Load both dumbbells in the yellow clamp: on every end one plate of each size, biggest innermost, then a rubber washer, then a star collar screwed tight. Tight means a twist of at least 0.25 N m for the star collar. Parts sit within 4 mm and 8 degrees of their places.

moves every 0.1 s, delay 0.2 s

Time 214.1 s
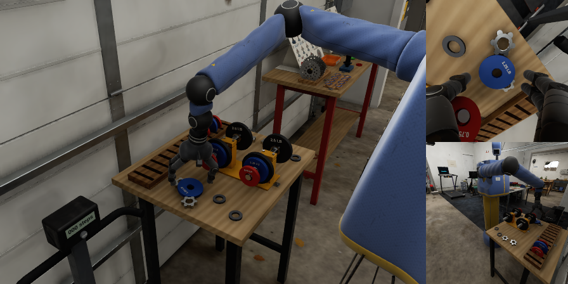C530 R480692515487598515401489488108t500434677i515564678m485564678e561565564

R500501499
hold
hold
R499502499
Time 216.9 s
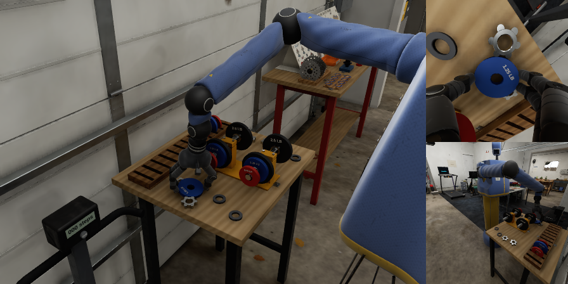C530 R479700516486598515401488488085t500444676i515552678m485551678e560570564

R496473496e513481510
R495459495e514471509
R495447496e518466511
R500438503498501502500e534464523
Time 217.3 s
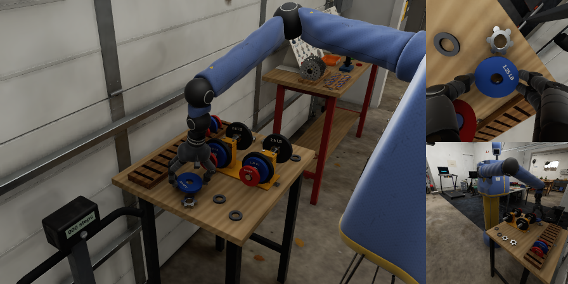C530 R477690515486598515401488488085t500444676i515552678m485551678e560562564

R508437511495502504500e550463534
R517444520491503505500e567467544
R521452524488503506500e579480550
R523461526486504507500e587497553
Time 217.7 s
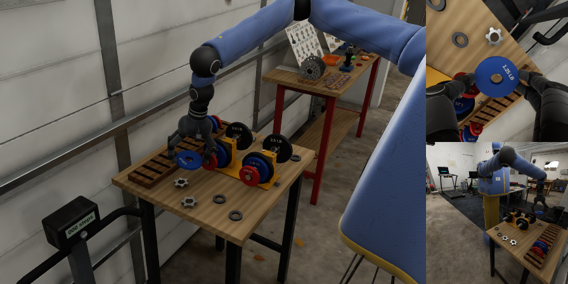C530 R480665519481598509402482492085t500444676i515552678m485551678e573547571

R524468526486504508500e591507551
R525473528485504508500e595514547
R527476529485504507500e596520542
R528480530484504507500e599524537
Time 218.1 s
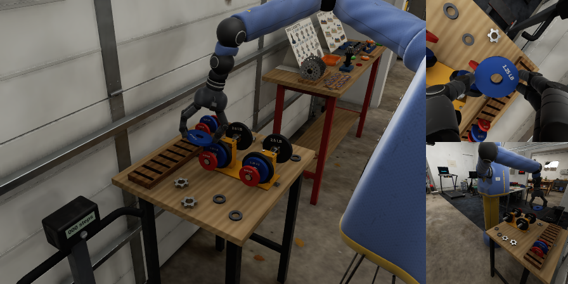C530 R490651530470595492405470501085t500444677i515551678m485551678e602546587

R529484531483504507500e599529531
R529487533482503507500e599534525
R530490535481503507500e597536518
R532493536480504507500e597537512
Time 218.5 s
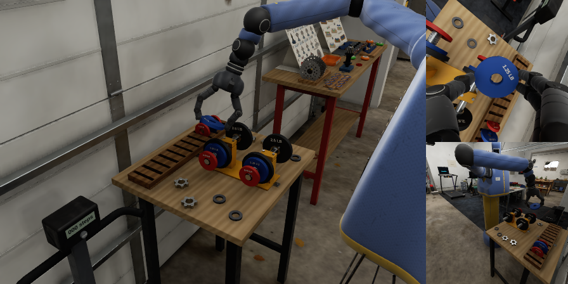C530 R500644541461589476408463513085t500444677i515551678m485551678e626552596

R535497541478504508500e596540505
R539502546475504508500e595542500
R542509551472503508500e586545494
R542515553470503507500
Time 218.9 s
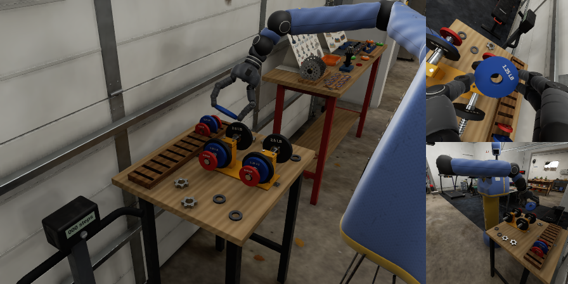C530 R516642559449571451414460531085t500444677i515551678m485551678e666569600

R540524552470502506500e553542490
R537532551471501506500e535541492
R533540547472500506500e517542494
R528547543473499505500
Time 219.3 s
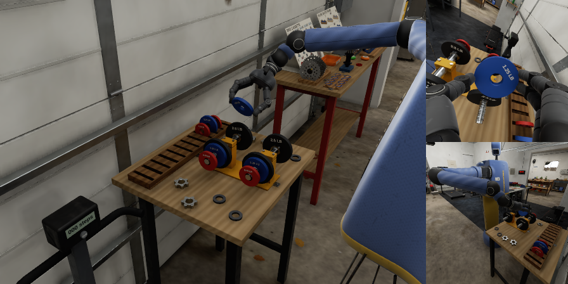C530 R532650580442541429418469548085t500444677i515551678m485551678e686585597

R521552537476498504500
R512556529479498503500
R505551518484498502500
R500540507489498501500
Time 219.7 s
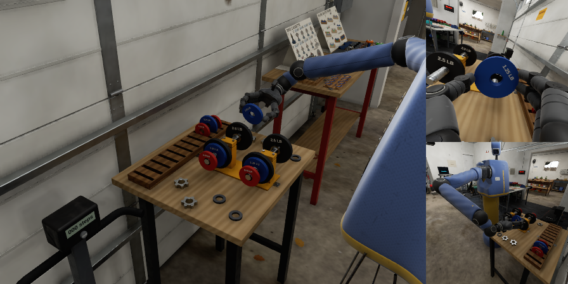C530 R542667595443513419419480555085t500444677i515551678m485551678e684598596

R496523499494499501500
R494509493497500500500
R494501492
R494499491
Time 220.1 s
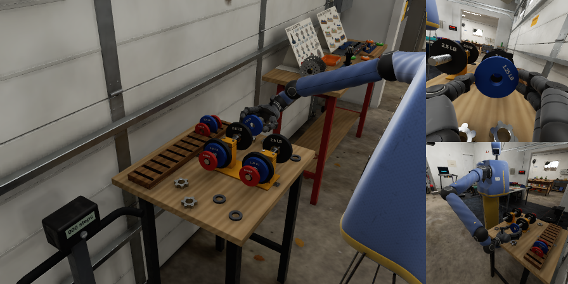C530 R542681599444500417418486555085t500444677i515551678m485551678e674612595

R495500492
R496500494
hold
R499499497
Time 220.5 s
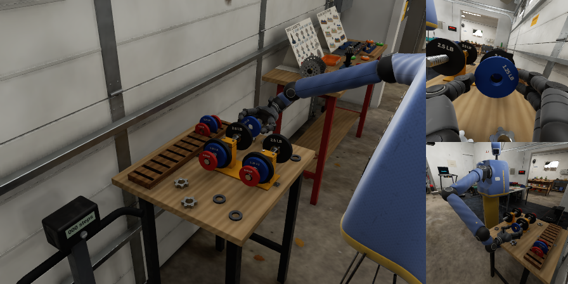C530 R540681596444500417418487555085t500444677i515551678m485551678e673614595

hold
hold
hold
R497500494
R494501490500500501500
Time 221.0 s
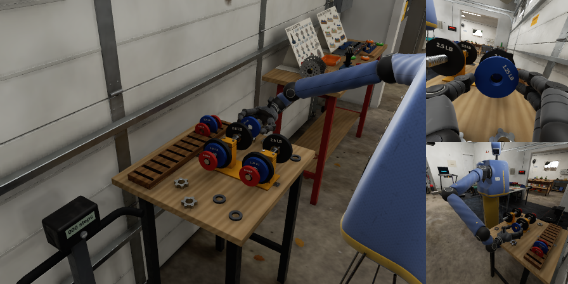C530 R540681595444500417418487555085t500444677i515551678m485551678e673615595

R492501488
R493500488
R492498487
R492498486
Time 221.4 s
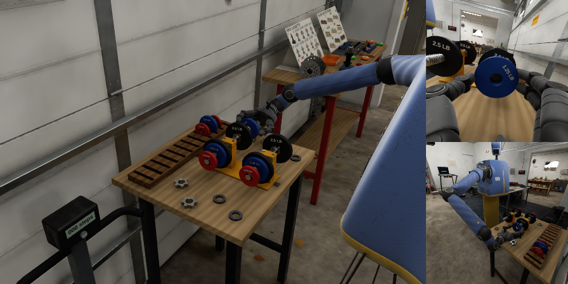C530 R537682592444500417418486555085t500444677i515551678m485551678e673616594

R490499483
R489499481
R488499480
R489499481
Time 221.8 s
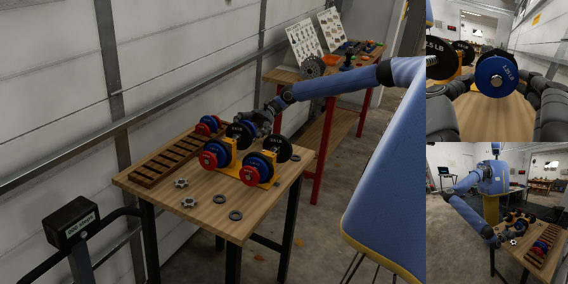C530 R534681587444500417418486555085t500444677i515551678m485551678e672618594

R491499485
R494500489t500519498i500486499m500485499
R497500493t500506500i500495500m500495500
R498500496t500499500i500501500m500501500
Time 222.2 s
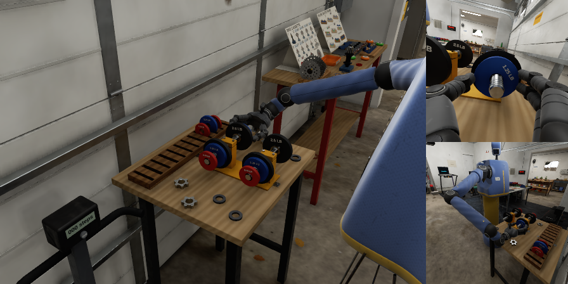C530 R529681581444500417418486555085t500444677i515551678m485551678e672621593

R499499497t500498500i500502500m500502500
Rt500497500i500503500m500503500
Rt500496500i500504500m500504500
Rt500492500i500511500m500510500
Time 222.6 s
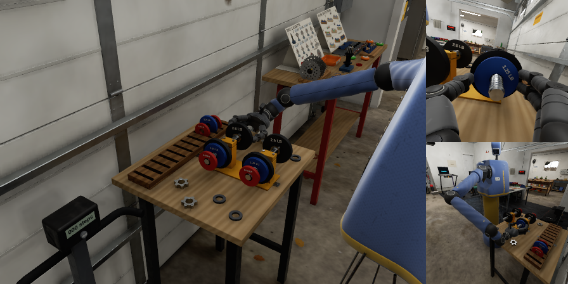C530 R529681580444500417418486556089t500441676i515553678m485553678e671622593

Rt500491500i500512500m500508500
Rt500493500
Rt500497500i500502500
Rt500503500i500498500
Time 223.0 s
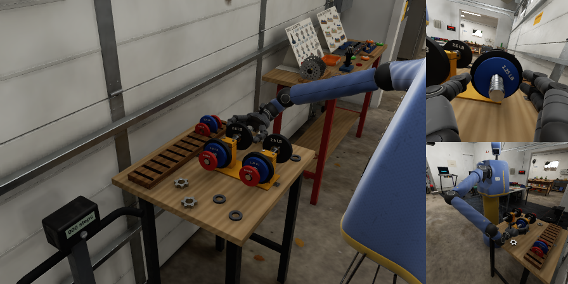C530 R529681579444500417418486555107t500433677i515564678m485562678e671622593

R503500504t500504500
R509500513
R512500517502500501500t500510500i500493500m500491500
R510500515506500504500t500511500i500488500m500488500
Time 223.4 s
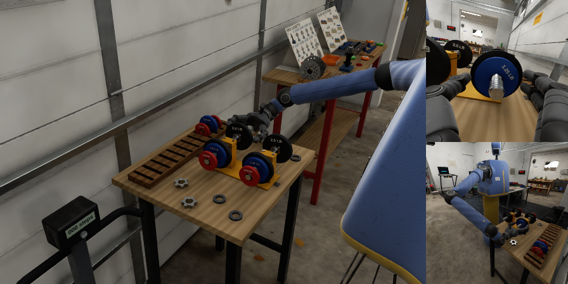C530 R530681582444500417418486556105t500435677i515563678m485562678e672621593

R506499512513499510500t500510500i500488500m500488500
R502498513522498517500t500506500i500488500m500488500e495467509
R499498513529497521500t500504500i500488500m500488500
R497497512531495523500t500505500i500488500m500488500
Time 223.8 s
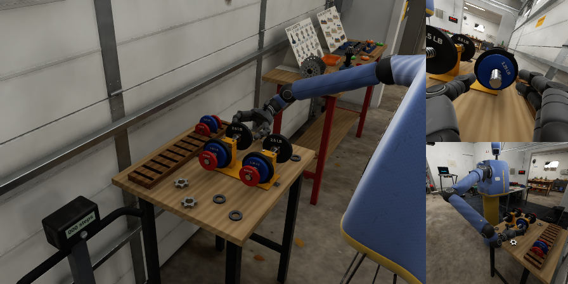C530 R533681588444505417420471552083t500446677i515552678m485551678e672616594

R495497511531493524500t500510500i500488500m500488500
R494498510532492524500t500512500i500488500m500488500
R491497509533490524500t500512500i500488500m500488500
R490496509534487524500t500512500i500488500m500488500
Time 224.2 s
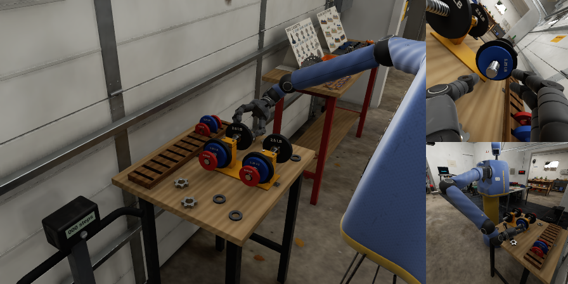C530 R532681594446525420437424519057t500456677i515536678m485535678e667594599

R488495508534484524500t500512500i500495500m500495500e472456504
R486495508535482525500t500512500i500495500m500496500e470452502
R485495508537478525500t500502499i500497499m500497499e465451498
R484495508539474526500t500507498i500490498m500491498e462452495
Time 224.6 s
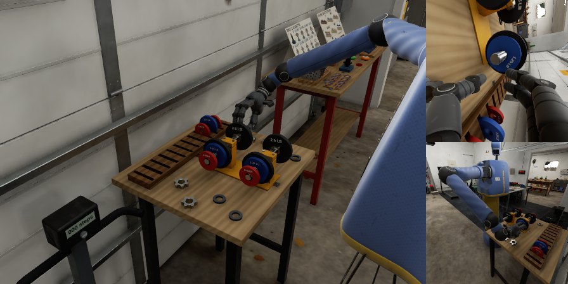C530 R527680599450544425470410467033t500470677i515526678m485525678e656574601

R484495508537472524500t500502500i500499500m500499500e461455492
R485495507533472521500t500509498i500496499m500497499e465463491
R486496506530473518500t500500501i500503501m500503501e474477493
R486496505529471517500t500501500i500499500m500499500e481485494
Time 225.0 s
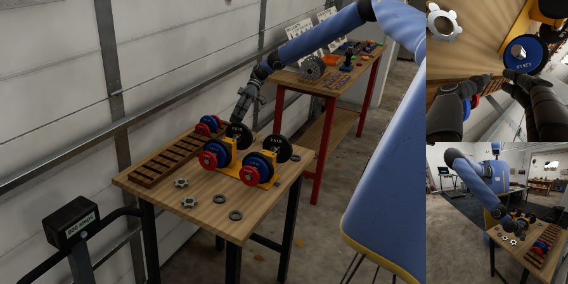C530 R521678603458564436520438424023t500476676i515521677m485521677e639552598

R486496506529469516500t500498501i500502501m500503501e480488494
R485496506528468514500t500499501e478489493
R484496506527466513500e475490492
R484496505527463512500e473490491
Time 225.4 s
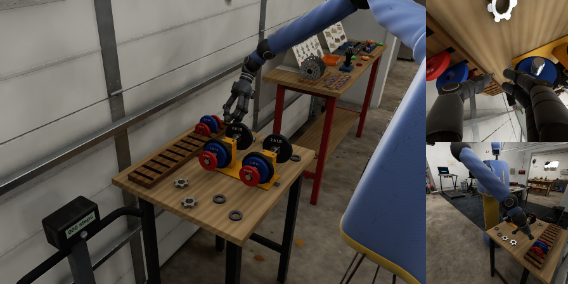C530 R517677606464577447559474423023t500476676i515522678m485522678e631545595

R483496506526461510500e471492490
R483496506525460508500e470493489
R482496507524459506500e468496488
R481496508523457505500e467497487
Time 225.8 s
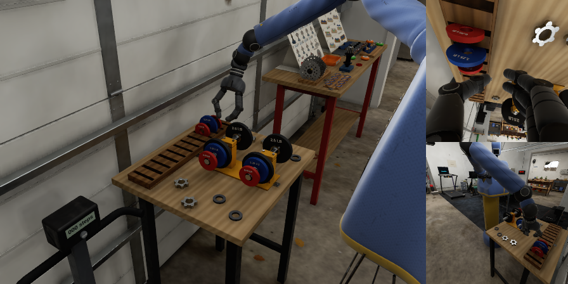C530 R509676611476590464594513469025t500475677i515522678m485523678e615536589

R480496508522456503500e465500486
R479496509520455500500e463504485
R478497508519455498500e462507484
R477498509517457497500e462510484
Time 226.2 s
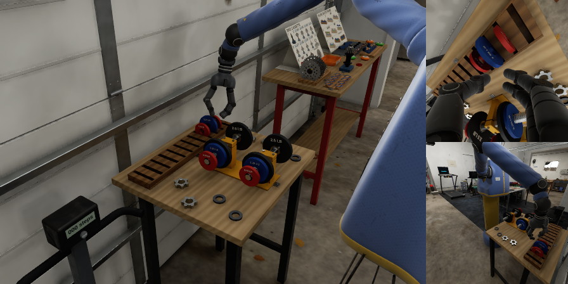C530 R502674616489598482592517536025t500475677i515522678m485523678e599532581

R479499509514461496500e466514486
R485502507510473496500e478518494
R492505503506485497500e491520502
R498506500e500520508
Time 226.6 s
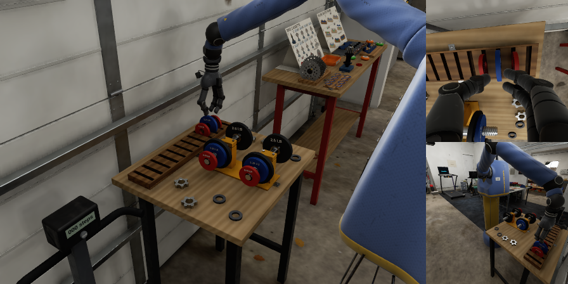C530 R494674620499600498560503580025t500475677i515522678m485523678e584534574

R499503498e506517510
R500502498501500500500e508514510
Re508514510
hold
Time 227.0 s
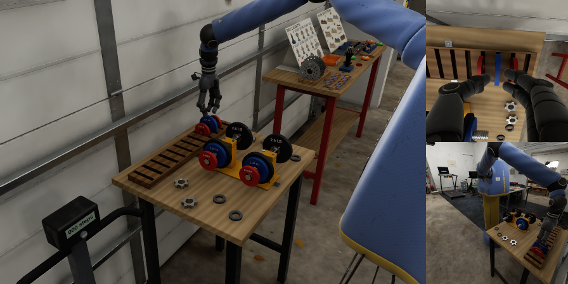C530 R493675621500600500556500583025t500475677i515522678m485523678e583538575

hold
hold
R500508499e507519511
R500515499e510529515
